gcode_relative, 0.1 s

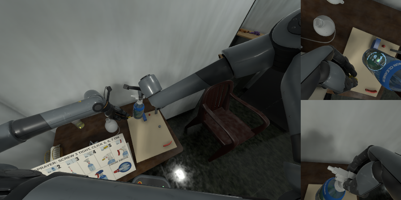R 528 106 371, 1 25 -97, 100 2 2, 12, tips 17 32 123, 25 60 125, 6 61 124, -13 55 121. L 452 188 269, -1 -88 -47, -16 -46 87, 2, tips 17 -38 123, 24 -56 124, 6 -57 124, -14 -42 56. Base. Head 6 49. Camera 128 8 804, 66 7 -75, 10 -100 0

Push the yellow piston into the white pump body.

T1 G91 G1 X0.0 Y0.0 Z0.0 A0.0 B0.0 C0.0 S0.2
T2 G91 G1 X4.2 Y8.8 Z8.3 A-2.4 B2.9 C0.9 S0.0
